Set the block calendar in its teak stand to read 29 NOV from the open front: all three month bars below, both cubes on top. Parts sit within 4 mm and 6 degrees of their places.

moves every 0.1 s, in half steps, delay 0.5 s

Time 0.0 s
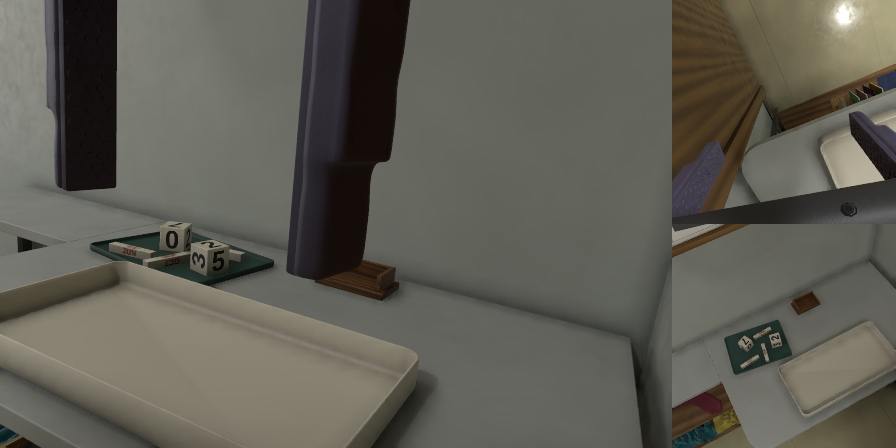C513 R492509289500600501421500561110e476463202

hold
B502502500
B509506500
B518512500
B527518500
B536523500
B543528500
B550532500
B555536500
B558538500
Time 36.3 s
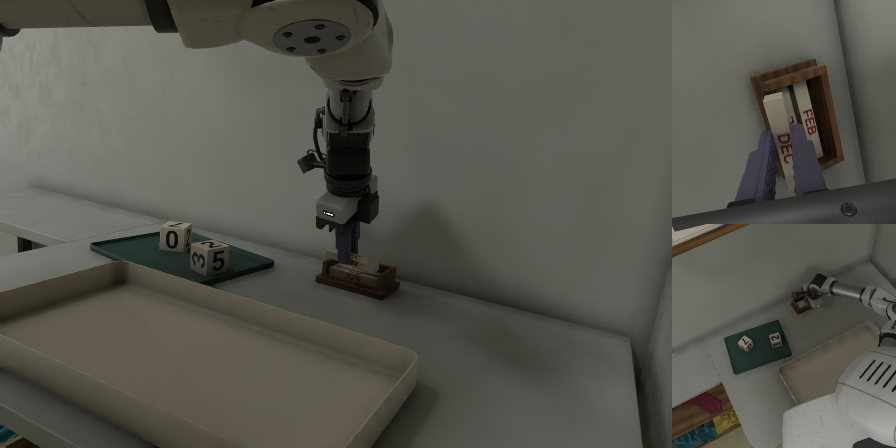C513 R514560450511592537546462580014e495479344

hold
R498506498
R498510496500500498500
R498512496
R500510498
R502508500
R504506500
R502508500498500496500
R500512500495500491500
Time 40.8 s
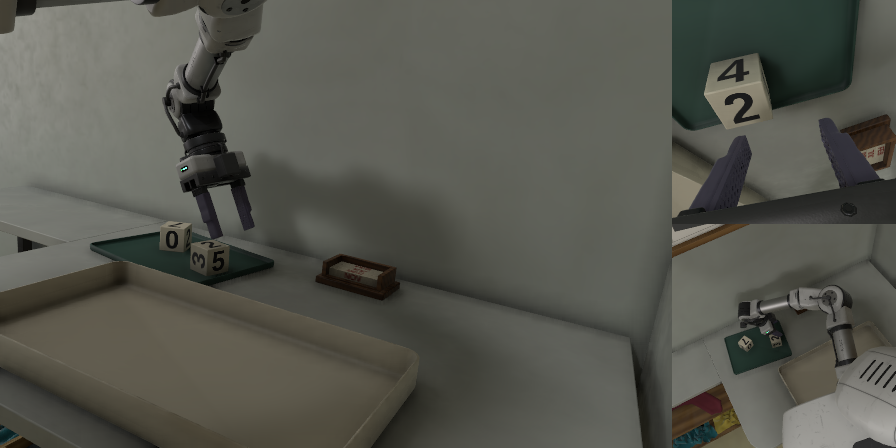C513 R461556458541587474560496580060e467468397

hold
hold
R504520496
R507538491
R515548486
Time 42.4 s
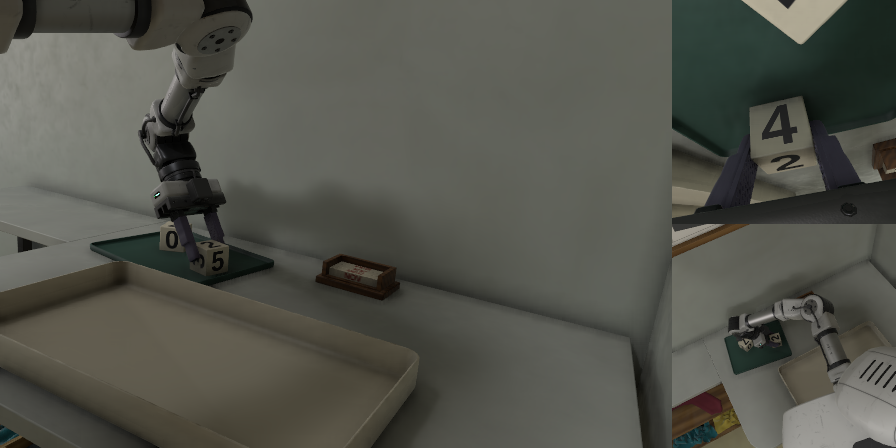C513 R457567456544582464563500577044e462477404

R545458503547524493500e555460433
R565462503562532493500e570464411
R575470504568534494500e577482401
R583474507570536498500e576496393
R585480506569536502500e568504392
R589486506569536506500
R587490506570536510500
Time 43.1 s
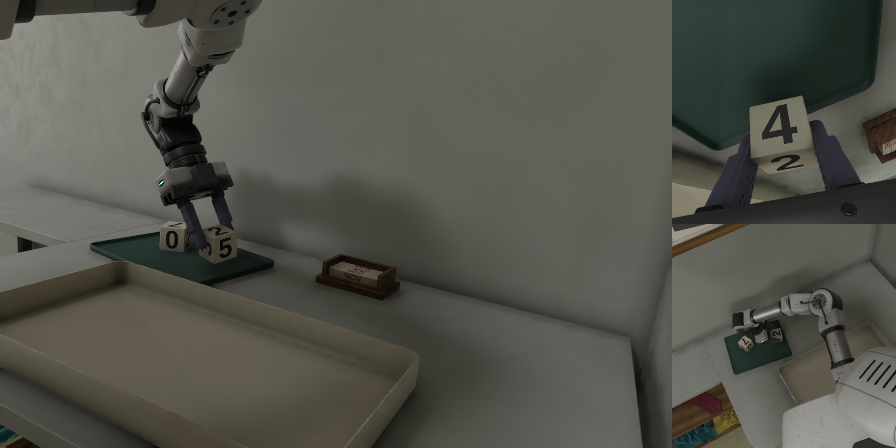C513 R463558456545587480572479566044e472468391

R587494506570534514500
R587498506569532518500
R587500506569532522500
R585504506569530524500
R577510507567528527500
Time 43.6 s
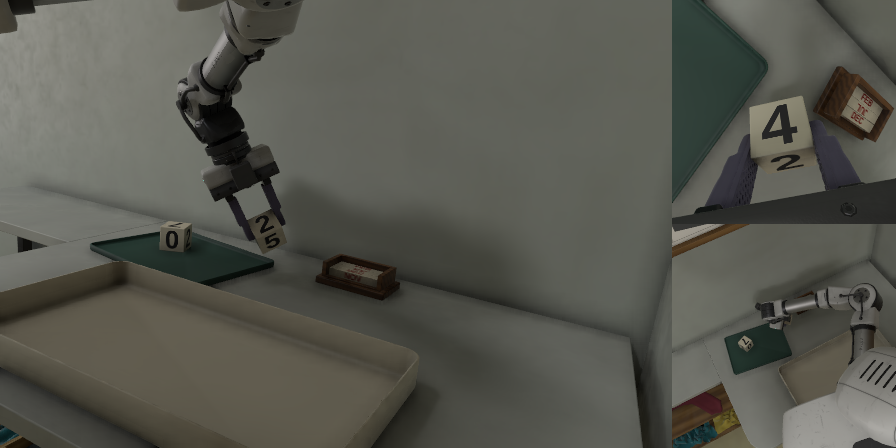C513 R484553457544588520586452518044e488468365

R567516504561524527500
R547518503549518523500
R529518503536512516500
R510512503519506510500
hold
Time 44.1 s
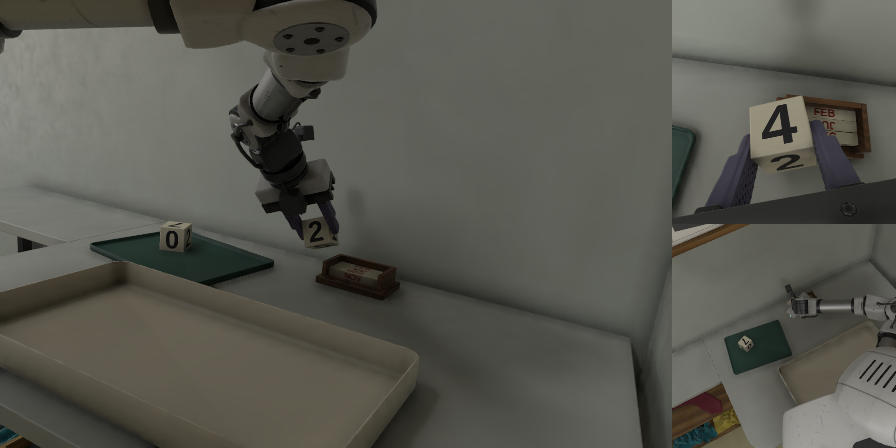C513 R506552458541572556591473469044e497487338

hold
R500502500
hold
R500506500
R500512498
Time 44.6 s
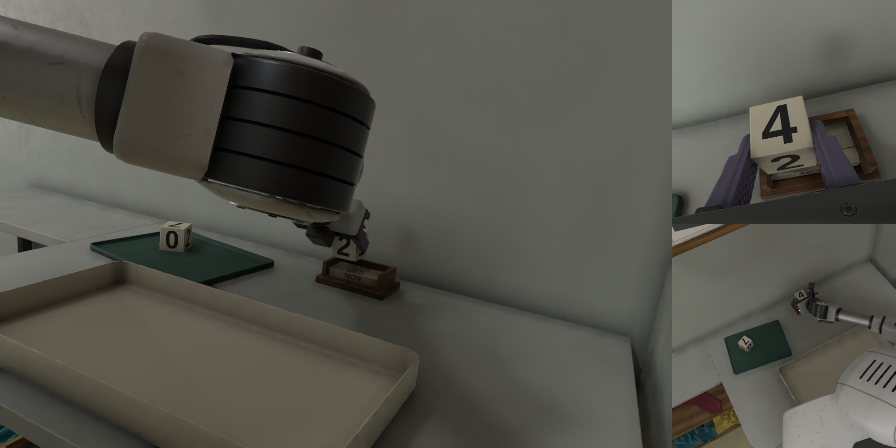C513 R515556459538557573588500453044e496506328

R500516498
R500518500
R498514502
R498512502
R498508502
R500506502
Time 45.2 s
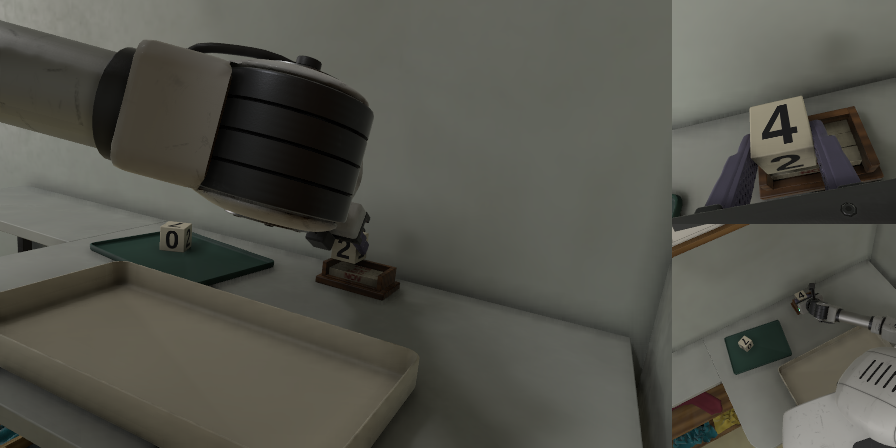C513 R515557459538557573589500453044e495507328

R500504502500500500510
R500502500500500500509
hold
hold
hold
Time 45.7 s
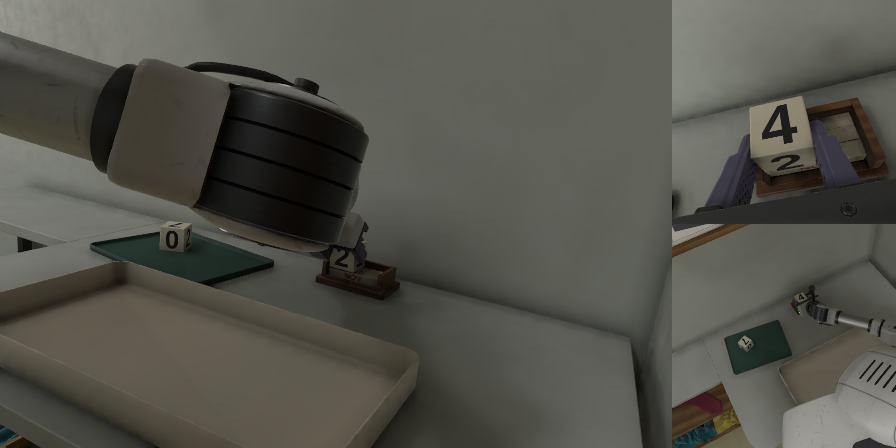C513 R514561459538557573589500454044e495510328

hold
hold
hold
R497482494e504480496
R493460489498500498508e505464491
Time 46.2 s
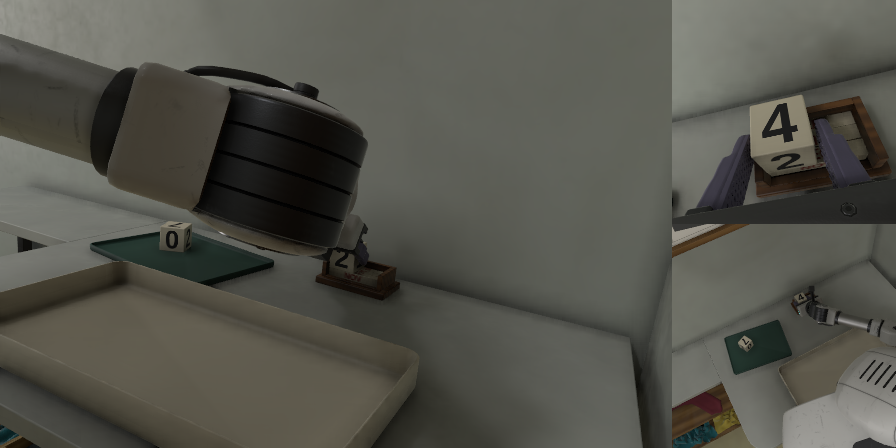C513 R514561459538557573589500453053e495510328

R486434481493496493500e507436491
R474426483486492483500e508412501
R451440494470484467500
R429466510454476453500
R414484520448472448500
R408494525446472450500
R406500527446474452500
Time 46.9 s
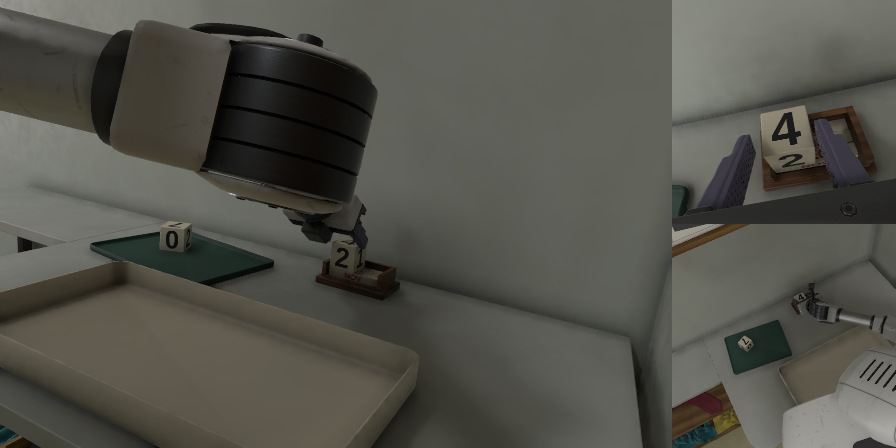C513 R512550456540558571589493456061e496499327

R407504529446474454500e453428638
R407508529445472458500
R407508529443472462500
R407510529444472464500e435490622
R405512529444472466500e435514614
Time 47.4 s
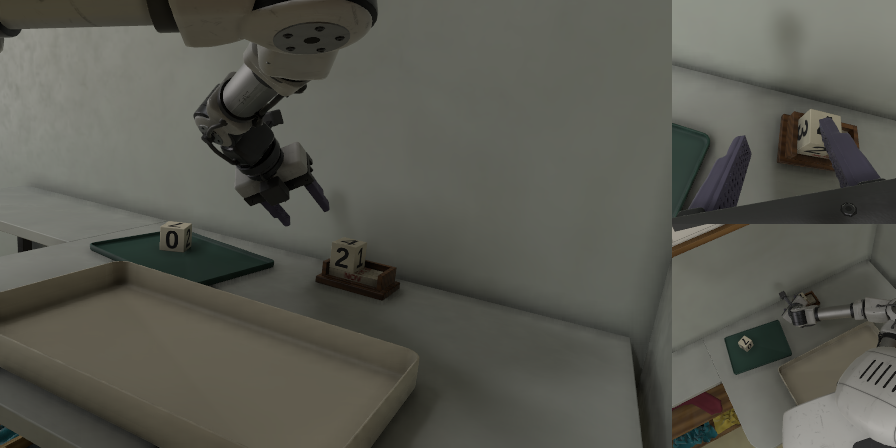C513 R491545461552566554582444490061e493475352

R405514529442472468500e426518611
R405514531440472469500
R407516531438472471500
R407520531437474473500
R409520531435474475500
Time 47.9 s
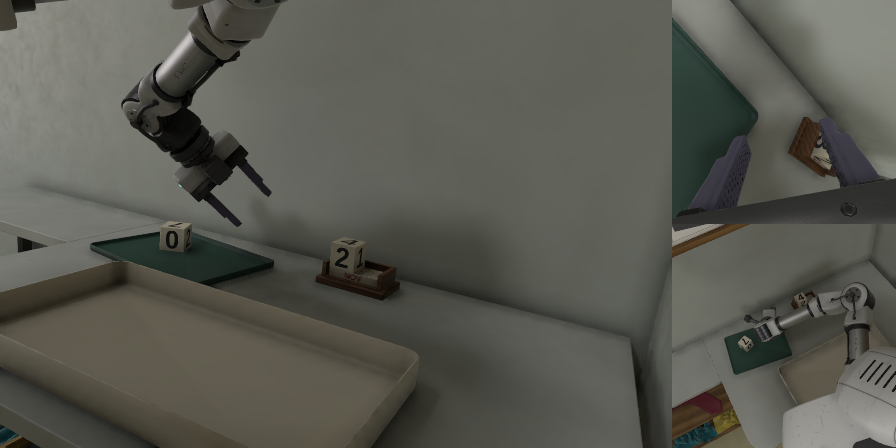C513 R470547468563568537559427535061e481466378

R411520530433472477500
R419520527435474479500e385532566
R430520524438476483500
R450518518448482488500
R471514511463486492500
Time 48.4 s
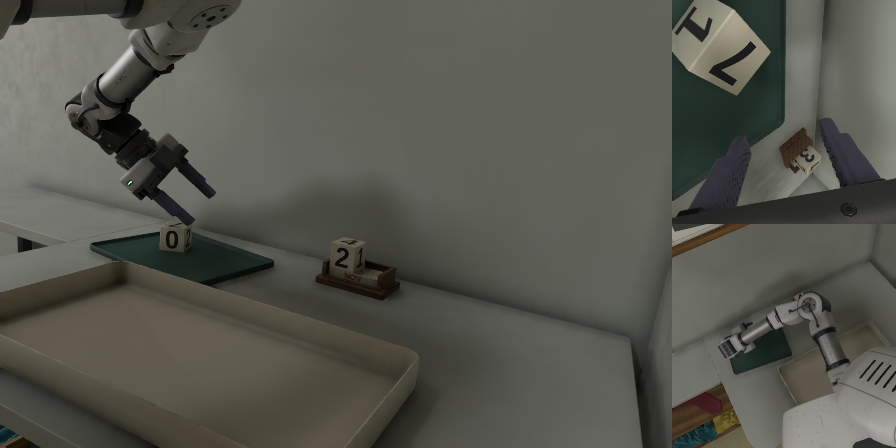C513 R444552477574565515525453585061e453472409

R489508505481492494500
hold
hold
R502500500500500500500
hold
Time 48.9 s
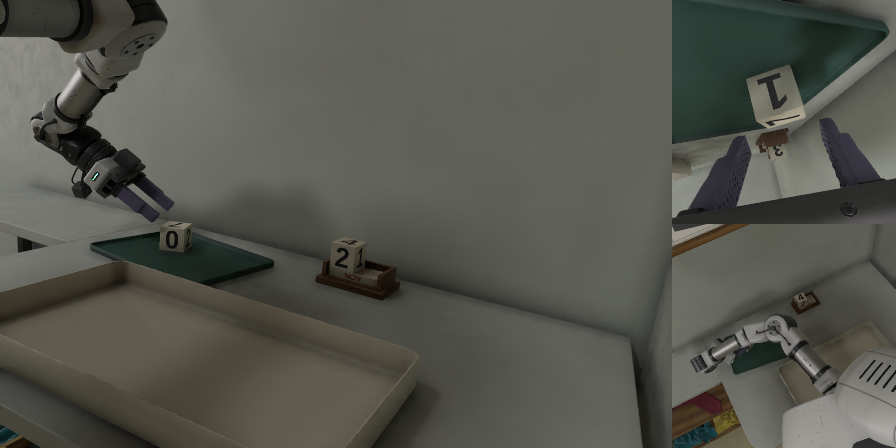C513 R428557482581558499504497600061e430481421

hold
R508524499
R516544498500502500500
R532552498
R540540499500500500474
R530522499
R512508499
